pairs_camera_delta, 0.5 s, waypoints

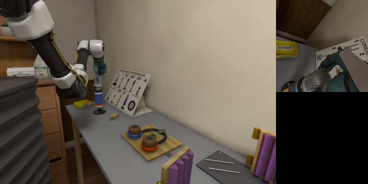R -257 -83 961, -1 97 26, -16 -26 95, 42, tips 15 17 124, 23 75 125, 6 74 125, -10 43 56, -22 42 51. Base. Camera 402, 2 -97 -26

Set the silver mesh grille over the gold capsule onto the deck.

position x=+0 y=+22 z=+6 rotation rx=+0.2 ry=-0.1 rz=+0.3 grip=-15 thumb thumb_x=+1 thumb_y=+16 thumb_z=-3 index index_x=-1 index_y=-9 index_z=-2 middle middle_x=+0 middle_y=-8 middle_z=-2 ring ring_x=+0 ring_y=+0 ring_z=+0 little little_x=+1 little_y=-1 little_z=+1 | base forward=+0 left=+0 turn_left=+0.0
